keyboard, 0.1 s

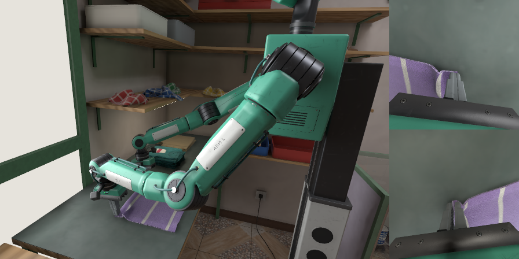R -215 571 970, 17 97 -16, 93 -21 -30, 4. L -280 566 727, 16 99 6, -95 14 28, 0. Base. Camera 1387, 1 28 96, 100 -5 0

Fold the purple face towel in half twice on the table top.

R> x1 L> d1 r2 s1 j1 z27
